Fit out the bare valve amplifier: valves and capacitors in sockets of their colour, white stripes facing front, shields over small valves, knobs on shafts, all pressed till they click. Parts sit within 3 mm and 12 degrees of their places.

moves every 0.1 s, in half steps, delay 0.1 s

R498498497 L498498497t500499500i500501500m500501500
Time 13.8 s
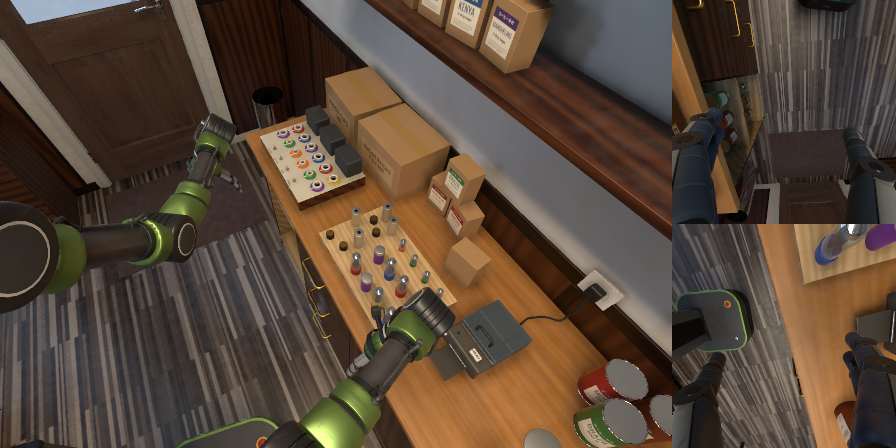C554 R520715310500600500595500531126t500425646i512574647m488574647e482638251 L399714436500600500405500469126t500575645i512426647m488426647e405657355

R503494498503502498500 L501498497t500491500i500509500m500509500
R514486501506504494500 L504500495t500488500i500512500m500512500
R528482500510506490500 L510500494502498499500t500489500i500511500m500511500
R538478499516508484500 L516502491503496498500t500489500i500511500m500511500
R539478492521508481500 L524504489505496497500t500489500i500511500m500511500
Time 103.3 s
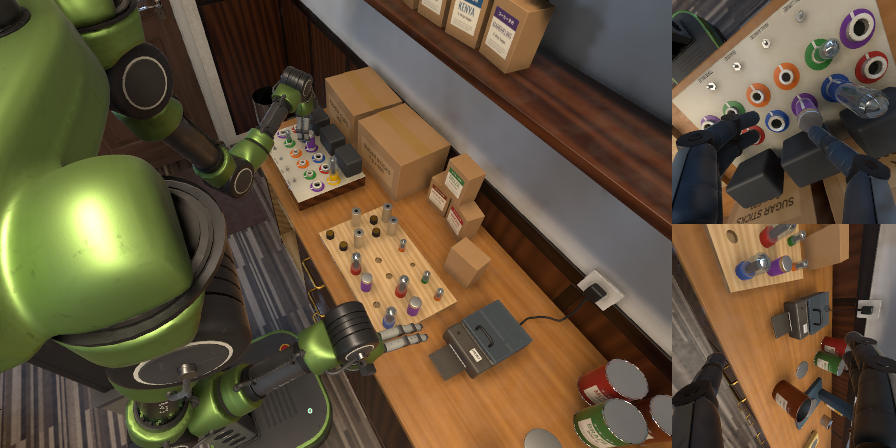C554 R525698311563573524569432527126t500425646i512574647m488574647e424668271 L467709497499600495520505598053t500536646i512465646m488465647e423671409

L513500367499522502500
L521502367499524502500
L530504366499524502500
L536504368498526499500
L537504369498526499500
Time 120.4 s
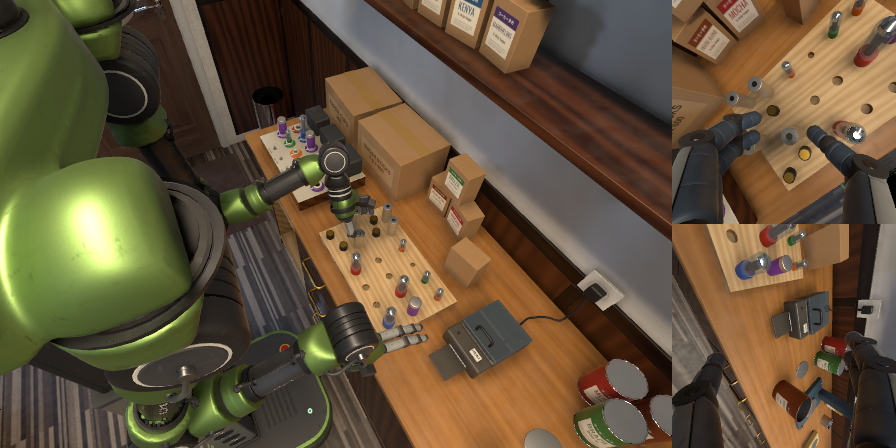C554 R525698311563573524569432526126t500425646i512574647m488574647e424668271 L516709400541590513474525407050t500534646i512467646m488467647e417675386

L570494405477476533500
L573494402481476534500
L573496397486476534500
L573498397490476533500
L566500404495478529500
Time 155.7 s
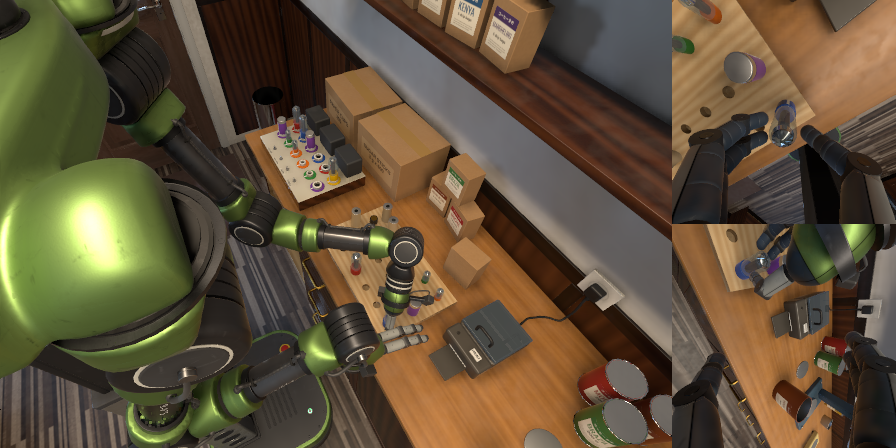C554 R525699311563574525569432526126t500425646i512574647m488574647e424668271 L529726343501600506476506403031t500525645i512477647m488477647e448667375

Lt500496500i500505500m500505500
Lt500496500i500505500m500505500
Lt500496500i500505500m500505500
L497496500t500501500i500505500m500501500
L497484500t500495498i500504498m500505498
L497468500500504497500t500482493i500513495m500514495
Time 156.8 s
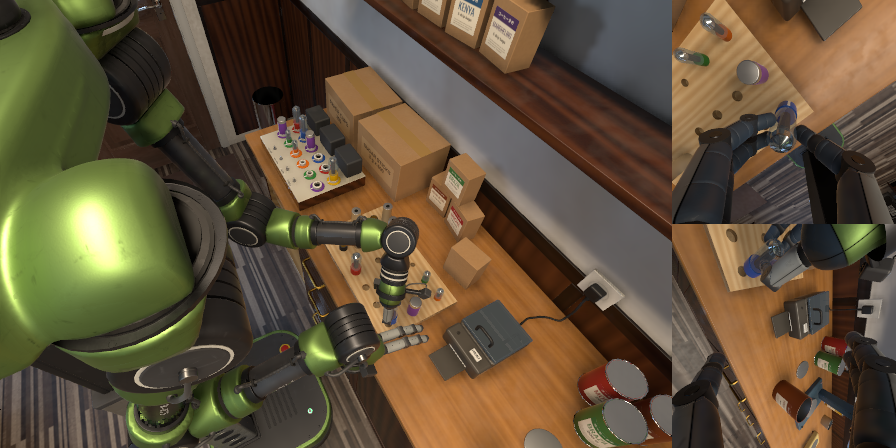C554 R525699311563573525569432526126t500425646i512574647m488574647e424668271 L528713345517599501465507407019t500519644i512483646m488482646e441670377

L472450549499530466500t500472486i500523490m500525489
L467462555503532467500
L465472557506532467500
L465482554510532467500
L466490552513532467500
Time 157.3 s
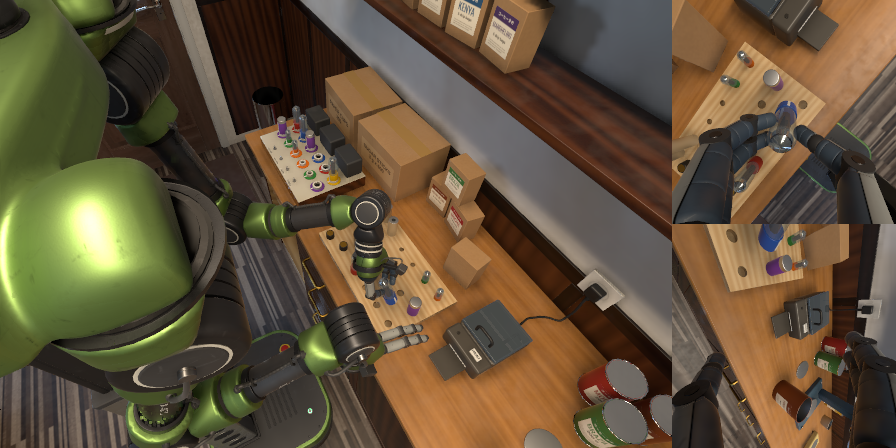C554 R525699311563574525569432526126t500425646i512574647m488574647e424668271 L523705356539592497449518416019t500519644i512483646m488482646e426674382

L466494552518532468500
L467496551519532469500
L470498550522532472500
L472500549525532474500
L473500547529532477500
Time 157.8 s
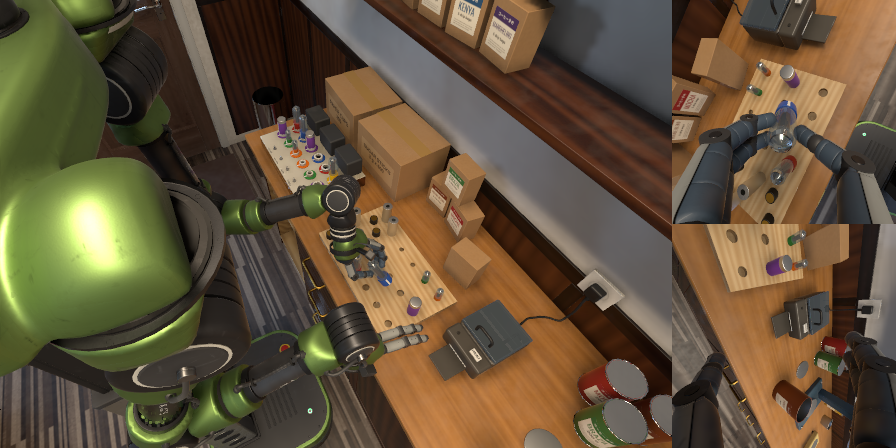C554 R525698311563573525569432526126t500425646i512574647m488574647e424668271 L517704367558581496437542434019t500519644i512483646m488482646e411676383

L472500545531532481500
L472498545531532484500
L474498543534530486500
L474498543534530489500
L475498541537530491500
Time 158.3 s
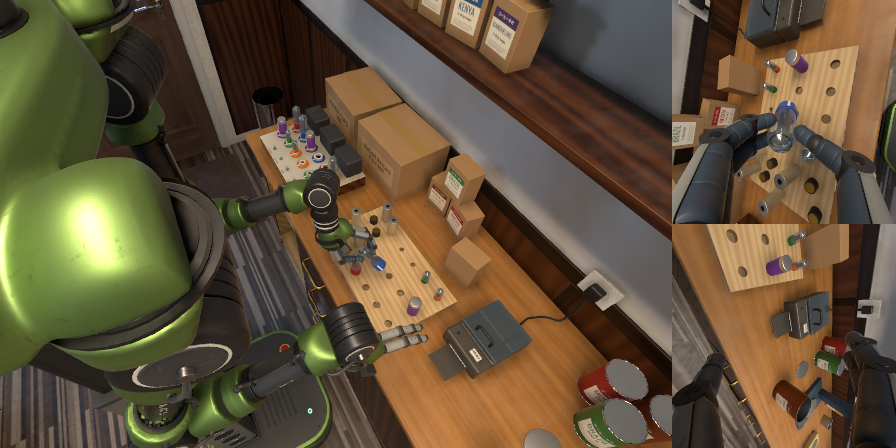C554 R525698311563573525569432526126t500425646i512574647m488574647e424668271 L511704377568573498432563463019t500519644i512483646m488482646e402676383

L475498541536530493500
L476500540538530494500
L478500541538528497500
L475498544538526500500
L465496567536518506500
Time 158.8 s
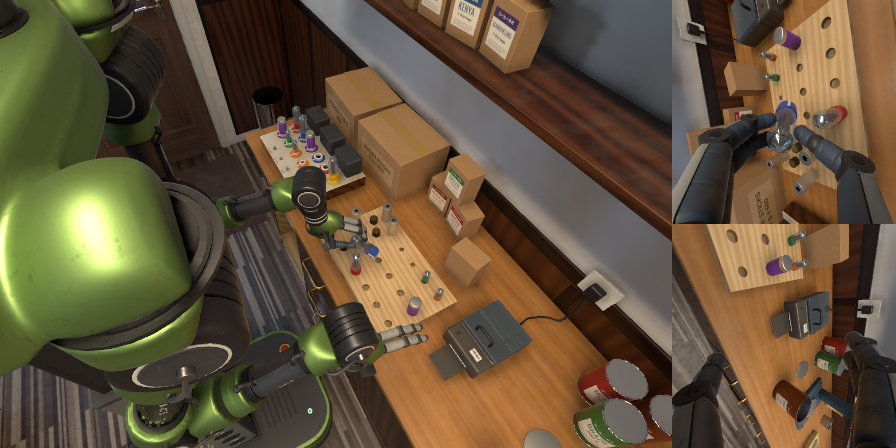C554 R525698311563573525569432526126t500425646i512574647m488574647e424668271 L506704386571570502430571498019t500519644i512483646m488482646e395675383

L451496591533508510500
L442496609530500514500
L438496617529496515500
L436496620531498519500
L437494621531500522500
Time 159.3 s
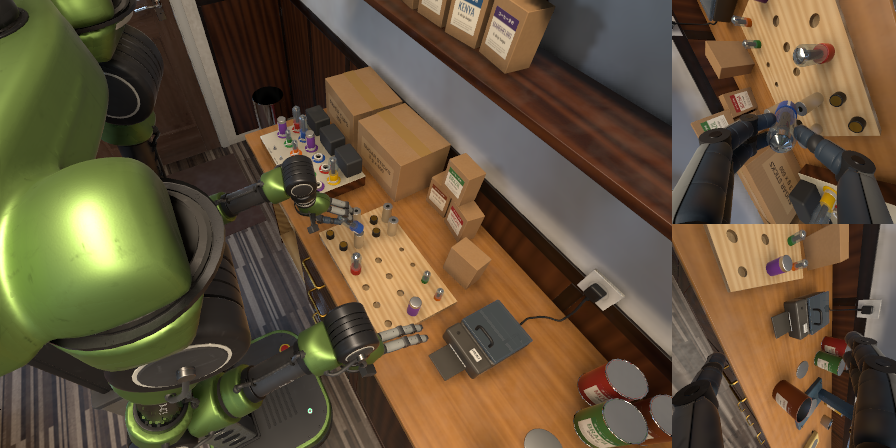C554 R525698311563573525569432526126t500425646i512574647m488574647e424668271 L495703407565574515424563518019t500519644i512483646m488482646e391674379

L437494621531504525500
L437494621530506529500
L440494618527512534500
L443494613523516539500
L446496607516520541500
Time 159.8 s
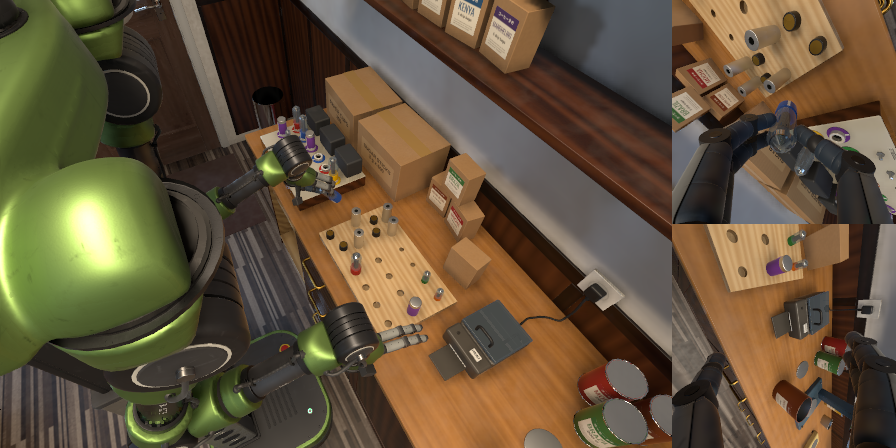C554 R525698311563573525569432526126t500425646i512574647m488574647e424668271 L482702434551582527415541534019t500519644i512483646m488482646e395675376

L449496603509522540500
L456496598502522540500
L460494596496524540500
L467494596490526538500
L472494600487528536500
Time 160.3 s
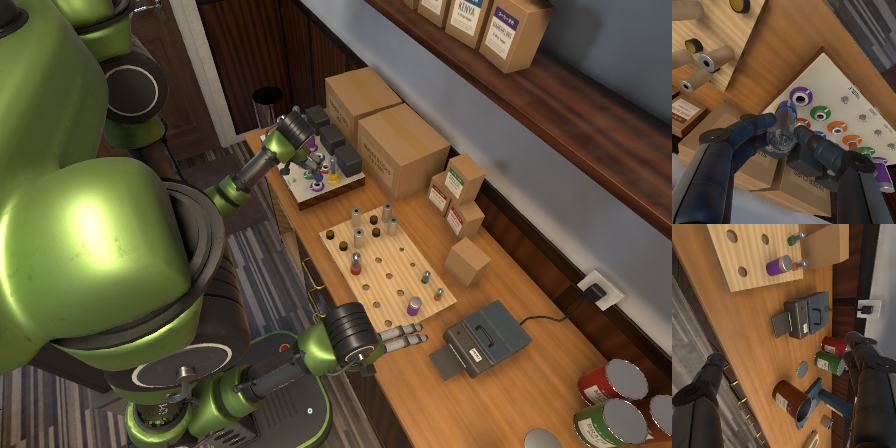C554 R525698311563573525569432526126t500425646i512574647m488574647e424668271 L471702455529593523415514551019t500519644i512483646m488482646e409676383

L482494610485530532500
L491494618482532529500
L507494620483532525500
L523496620484532520500t500473487i500524489m500526488
L531500609486528514500
